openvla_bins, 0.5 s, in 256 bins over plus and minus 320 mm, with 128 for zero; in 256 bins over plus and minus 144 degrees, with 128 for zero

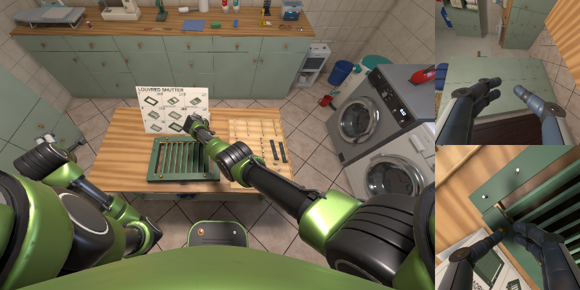R -81 -45 1014, 3 47 88, -48 78 -40, 16, tips 0 -14 142, 12 18 146, -12 18 146. L -583 -12 593, -71 -44 55, 16 66 74, 20, tips 0 19 146, 12 -18 147, -12 -18 147. Base. Camera 932, 0 -50 -87

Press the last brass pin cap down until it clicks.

128 126 124 128 128 128 60 128 126 129 128 128 128 128 128 128 128 128 128 128 128 128 40 128 128 128 128 128 128 128 128 128 128 128 128
